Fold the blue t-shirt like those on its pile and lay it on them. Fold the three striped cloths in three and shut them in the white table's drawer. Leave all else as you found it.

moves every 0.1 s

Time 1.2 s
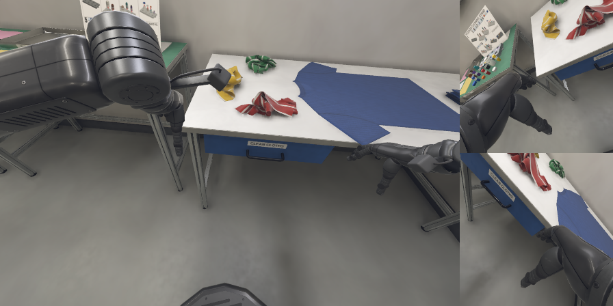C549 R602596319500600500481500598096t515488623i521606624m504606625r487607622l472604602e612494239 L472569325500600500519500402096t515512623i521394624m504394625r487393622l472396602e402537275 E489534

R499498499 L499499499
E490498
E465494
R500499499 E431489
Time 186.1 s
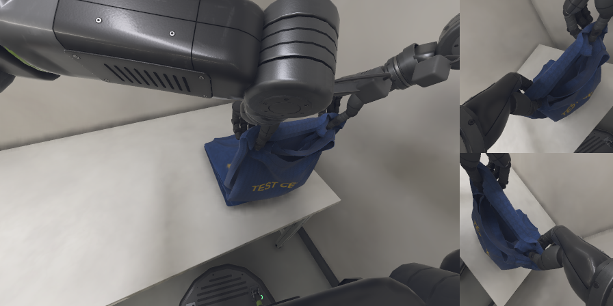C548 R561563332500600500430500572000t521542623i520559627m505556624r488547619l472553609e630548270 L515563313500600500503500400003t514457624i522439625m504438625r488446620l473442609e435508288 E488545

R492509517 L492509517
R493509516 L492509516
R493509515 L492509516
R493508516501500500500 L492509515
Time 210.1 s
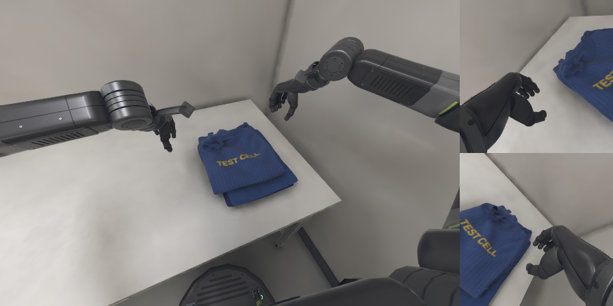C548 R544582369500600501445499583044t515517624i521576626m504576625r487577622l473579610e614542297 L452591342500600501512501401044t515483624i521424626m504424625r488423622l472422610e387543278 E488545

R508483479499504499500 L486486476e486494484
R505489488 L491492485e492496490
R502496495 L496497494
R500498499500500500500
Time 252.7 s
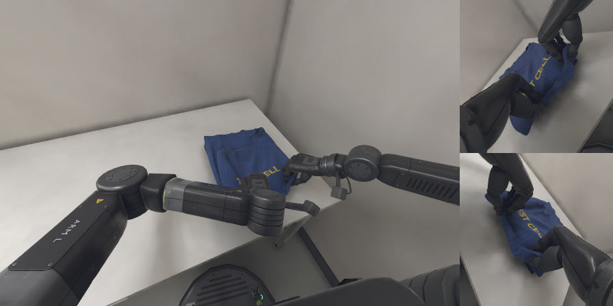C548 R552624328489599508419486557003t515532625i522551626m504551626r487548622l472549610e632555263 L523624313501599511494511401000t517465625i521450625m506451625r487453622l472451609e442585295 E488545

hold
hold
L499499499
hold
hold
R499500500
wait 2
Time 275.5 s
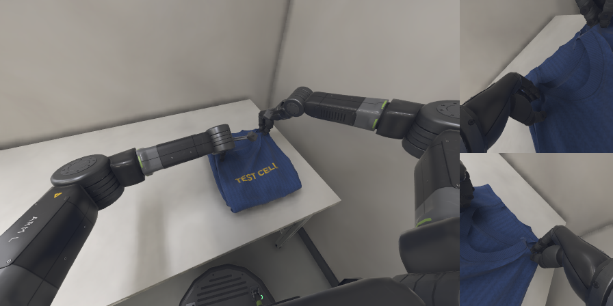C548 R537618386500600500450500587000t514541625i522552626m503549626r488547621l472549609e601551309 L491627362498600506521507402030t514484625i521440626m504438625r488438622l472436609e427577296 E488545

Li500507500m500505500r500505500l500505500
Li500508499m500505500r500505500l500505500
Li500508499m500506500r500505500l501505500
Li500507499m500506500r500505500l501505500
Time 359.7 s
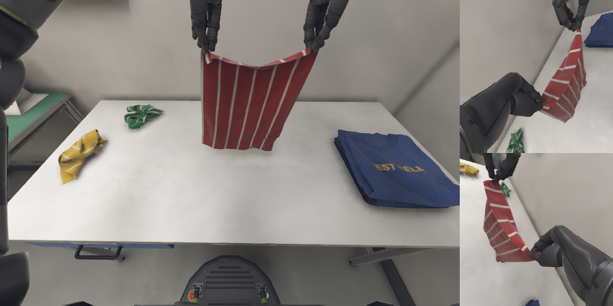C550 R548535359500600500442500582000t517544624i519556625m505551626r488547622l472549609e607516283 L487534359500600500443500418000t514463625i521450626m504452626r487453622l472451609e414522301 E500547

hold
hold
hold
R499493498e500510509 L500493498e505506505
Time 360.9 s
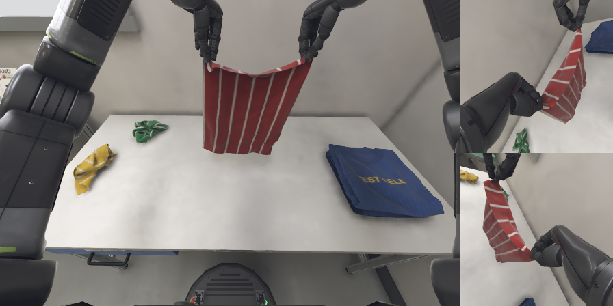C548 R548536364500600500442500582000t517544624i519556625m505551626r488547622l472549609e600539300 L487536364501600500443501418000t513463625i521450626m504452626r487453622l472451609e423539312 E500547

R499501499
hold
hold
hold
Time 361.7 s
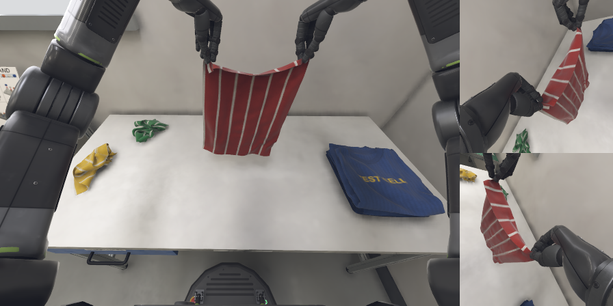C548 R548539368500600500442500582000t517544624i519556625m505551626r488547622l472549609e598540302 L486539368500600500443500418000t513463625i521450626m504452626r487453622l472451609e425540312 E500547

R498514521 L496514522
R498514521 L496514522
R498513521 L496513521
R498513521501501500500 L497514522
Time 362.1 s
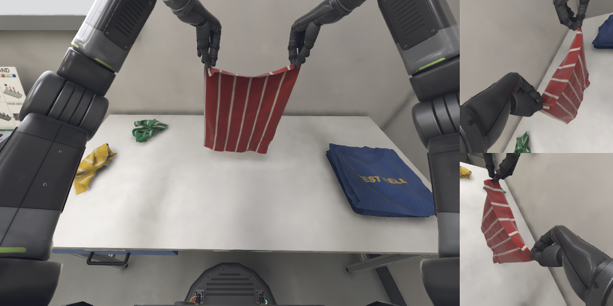C548 R547546379500600500442500582000t517544624i519556625m505551626r488547622l472549609e594542305 L485546379500600500443500418000t513463625i521450626m504452626r487453622l472451609e427542313 E500547

R499513521 L496514522
R498514521 L496514522
R498514522 L496514522501501500500
R498513521 L496514521
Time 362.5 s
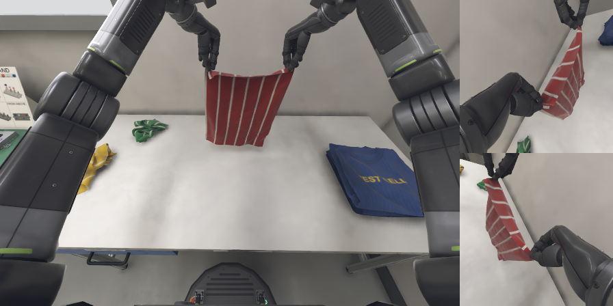C548 R547553389500600500443500582000t517545624i519556625m505551626r488547622l472549609e588543308 L484553389500600500442500418000t513463625i521450626m504452626r487453622l472451609e432543313 E500547

R498513520 L497514521
R498514517 L497513518
R499514508 L498513507
R499513497 L498514496
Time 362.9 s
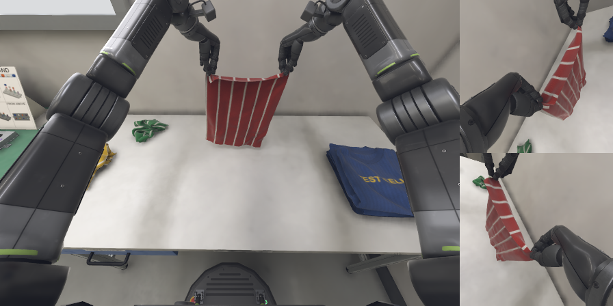C548 R547559395500600500443500582000t517545624i519556625m505551626r488547622l472549609e583544310 L483559395500600500442500418000t513463625i521450626m504452626r487453622l472451609e436544314 E500547

R500513491 L499514491
R499513489 L499513490
R500515486 L499514487
R499516483 L499517482
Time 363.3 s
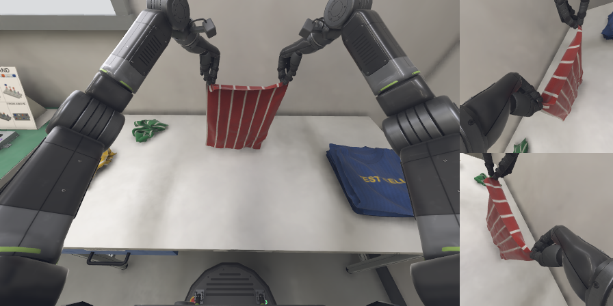C548 R547566390500600500443500582000t517545624i519556625m505551626r488547622l472549609e589550308 L483566391500600501442501418000t513463625i521450626m504452626r487453622l472451609e430551314 E500547

R499517480 L499518479
R499517478e520513490 L499517478
R500517477e520514488 L499517478
R499518477e517514489 L499518478
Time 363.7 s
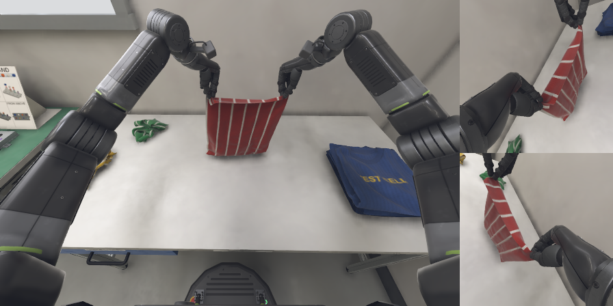C548 R547573381500600501443500582000t517545624i519556625m505551626r488547622l472549609e598557303 L483574382500600501442501418000t513463625i521450626m504452626r487453622l472451609e422561312 E500547

R499517478 L499517478
R499518478 L499518478e485514493
R499517479 L499518479
R500518478 L499518478
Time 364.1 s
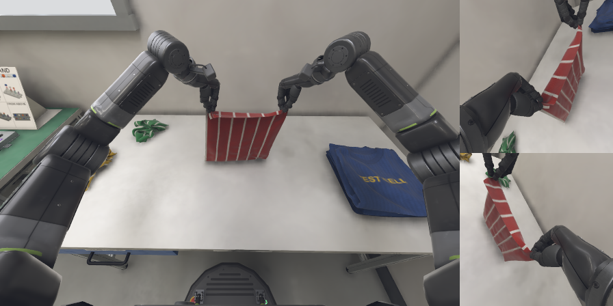C548 R546582373500600501443500582000t517545624i519556625m505551626r488547622l472549609e605563298 L483582373500600501442501418000t513463625i521450626m504452626r487453622l472451609e415568309 E500547

R500518478 L499518478
R499517478 L500517478
R499518478 L499518478
R499518478 L499518478
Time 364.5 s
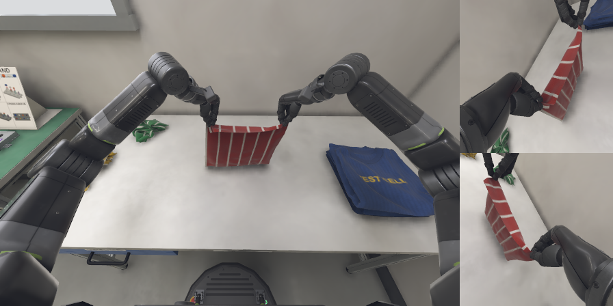C548 R546590364500600501443500582000t517545624i519556625m505551626r488547622l472549609e611568292 L483590364500600501442501418000t514463625i521450626m504452626r487453622l472451609e410574305 E500547

R499518479 L499518478
R499517479 L500517479
R500518478 L499518479
R500518478 L499518479
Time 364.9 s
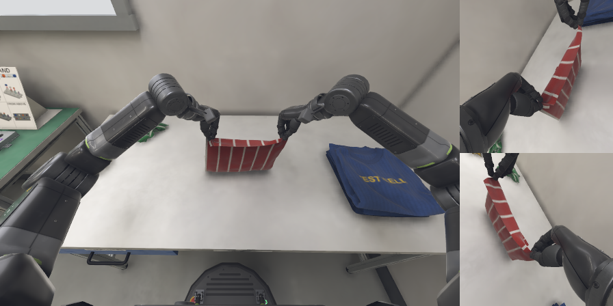C548 R547598355500600500443500582000t517545624i519556625m505551626r488547622l472549609e616572286 L483598355500600501442501418000t514463625i521450626m504452626r487453622l472451609e405580301 E500547

R499518478 L499519478
R499518479 L500518478
R499518479 L499518479
R499518478 L499518479499500500500
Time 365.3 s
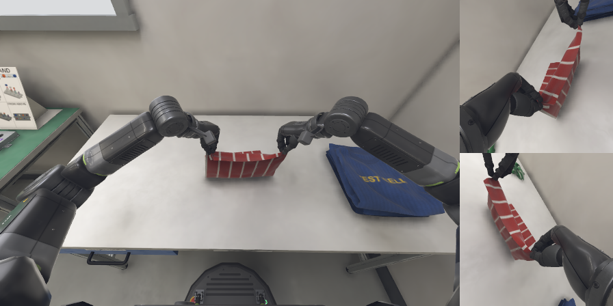C548 R546605347500600500443500582000t517545624i519556625m505551626r488547622l472549609e620574279 L483606348500600501442501418000t514463625i521450626m504452626r487453622l472451609e402586296 E500547

R500517479 L499518478
R499518478 L499518478
R499518479499500500500 L499518479e492507490
R499518479498500499500 L499518479499500501500
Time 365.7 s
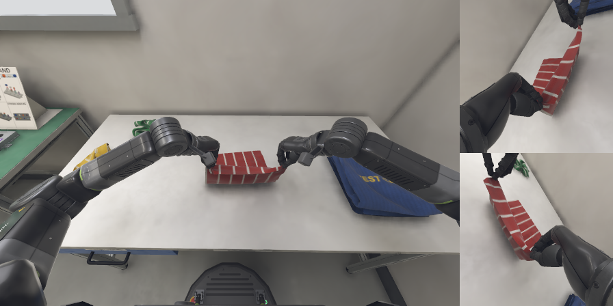C548 R546615337500600499443501582000t517545624i519556625m505551626r488547622l472549609e623576273 L483615338500600500443500418000t514463625i521450626m504452626r487453622l472451609e398590292 E500547

R499517478 L500518479498500502500
R499517479499500499500 L500518479
R499518479498500499500e505500490 L499518478498500501500
R499518478498500498500 L499518478498500501500
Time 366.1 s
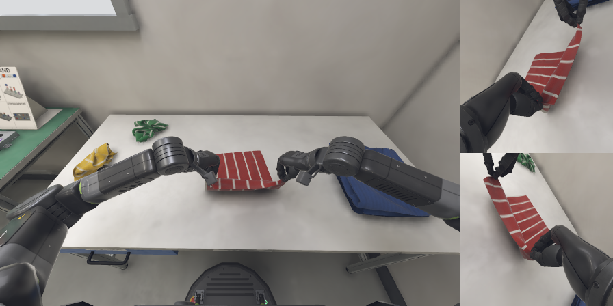C548 R546623328502600497443504582000t517545624i519556625m505551626r488547622l472549609e625577268 L483623329498600497443497418000t514463625i521450626m504452626r487453622l472451609e397594288 E500547

R499518479498500498500 L499518479498500501500
R499518479498500499500 L500518479498501501500
R500518479498500499500 L500518480498500501500
R500518479 L499518479498500502500
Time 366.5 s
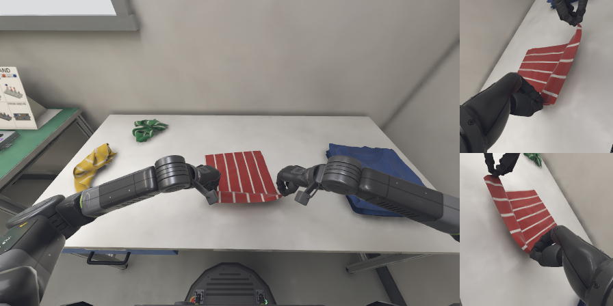C548 R546631319504600494443507582000t517545624i519556625m505551626r488547622l472549609e627579264 L483631320496600494442493418000t514463625i521450626m504452626r487453622l472451609e396598283 E500547

R499517479498500499500 L499517479
R499516480498500498500 L500517479498500501500
R499515481498500498500 L499515481498500502500
R499513481497500498500 L499513482497500502500
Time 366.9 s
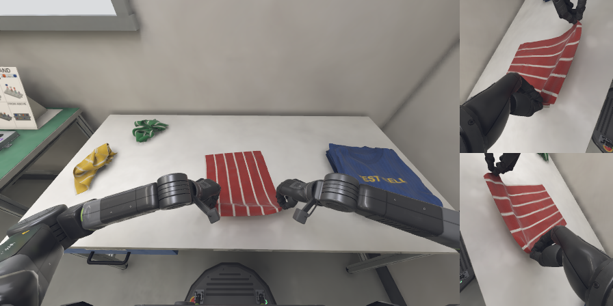C548 R546638311506599492443510582000t518545624i519556626m505551626r488547622l472549609e628580261 L483638311494599492443490419000t514463625i521450626m504452626r487453622l472451609e395602279 E500547

R499512482497500498500 L500512482497500502500
R499512481497500498500 L500512481497500502500
R499511481498500498500 L500512481498500502500
R499510483498500498500 L500511483498500501500
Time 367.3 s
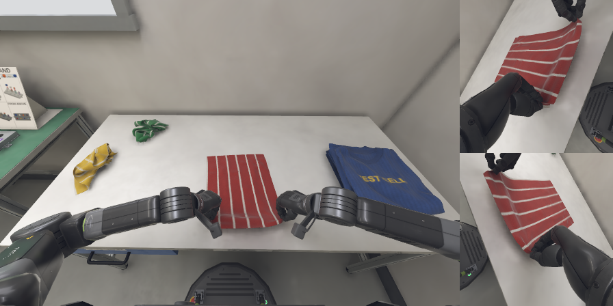C548 R546643303509599488444515581000t518545624i519556626m505551626r488547622l472549609e628582258 L483643303491599488443485419000t514463625i521450626m504452626r487453622l472451609e396605277 E500547

R499507490 L499507490
R499502496 L499502496
hold
hold
hold
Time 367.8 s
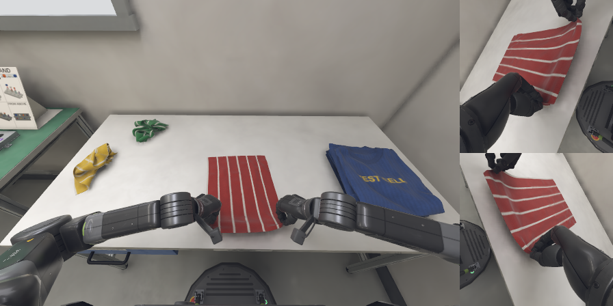C548 R546644301509599487444516581000t518545624i519556626m505551626r488547622l472549609e628583258 L483644301491599487443484419000t514463625i521450626m504452626r487453622l472451609e396606275 E500547

hold
R500500501 L499500502
R500500502
L500500502
hold
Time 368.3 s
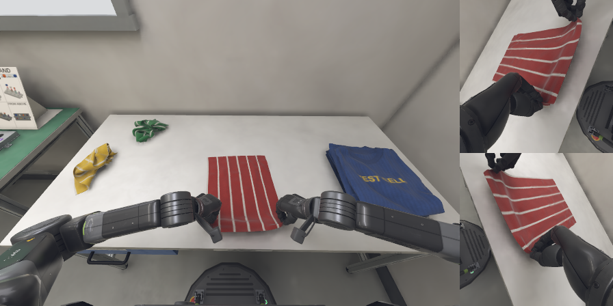C548 R546644301509599487444516581000t518545624i519556626m505551626r488547622l472549609e628583258 L483645302491599487443484419000t514463625i521450626m504452626r487453622l472451609e396606275 E500547

hold
hold
R500502496499500500500 L499502496499500501500
R499504493499500499500 L499504493
R499503495 L500503494
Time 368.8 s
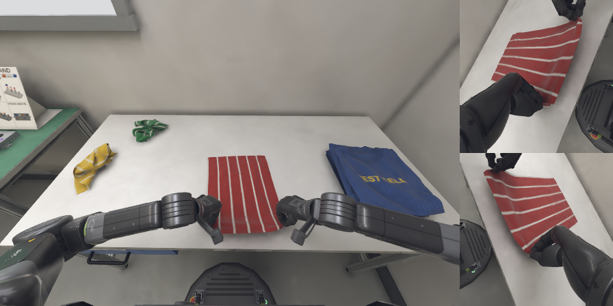C548 R546645300510599486444517581000t518545624i519556626m505551626r488547622l472549609e628583257 L483646300490599486443483419000t514463625i521450626m504452626r487453622l472451609e396606275 E500547

R499501498
R500500500
hold
hold
R500499501499500500500 L499499500499500500500
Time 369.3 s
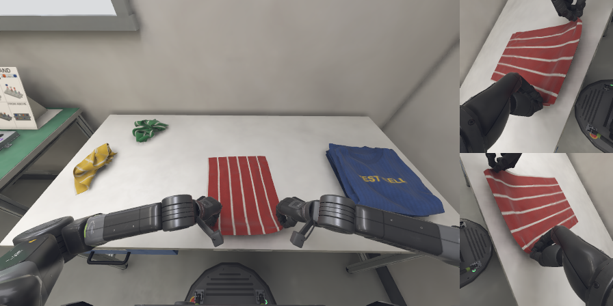C548 R546646299510599486444517581000t518545624i519556626m505551626r488547622l472549609e628583257 L483646300490599486443483419000t514463625i521450626m504452626r487453622l472451609e396607275 E500547

R500496503498501501500 L499497502498499499500
R499493506496502502500 L498494505496498498500
R499489508494503503500 L498490508494498497500
R500486511492503504500 L498488510492497496500e496490508
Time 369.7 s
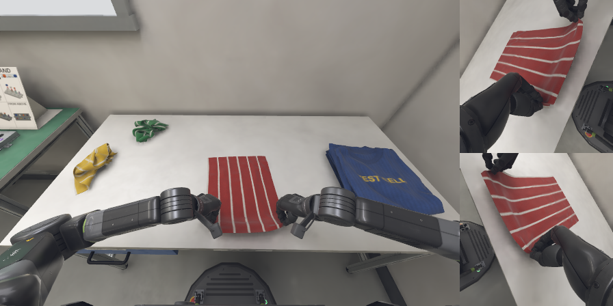C548 R546643301507598480446520581000t518545624i519556626m505551626r488547622l472549609e628582259 L483644301493598481444480419000t514463625i521450626m504452626r487453622l472451609e396605276 E500547

R500485513491503505500 L498487510491496495500
R500485513492504504500 L498487510492496495500
R499486514493503502500 L499488512493497497500
R499488514494502501500 L499490514494498500500
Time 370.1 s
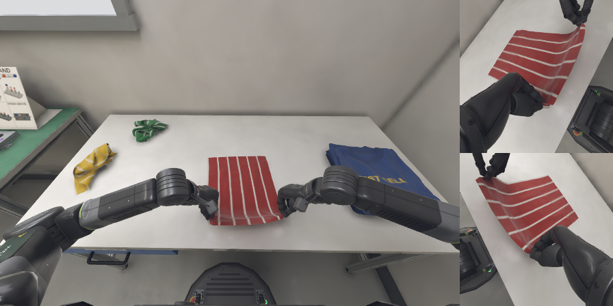C548 R546637306501595469448527581000t518545624i519556626m505551626r488547622l472549609e627580263 L482638305500595469447474419000t513463625i521450625m504452626r487453622l472451609e395602279 E500547

R498490515495502500500 L499491515495498501500
R499491517495502499500 L498491515495498501500
R498492517495502499500e493499517 L498493515495498501500
R498493517495502499500 L499494516496498501500
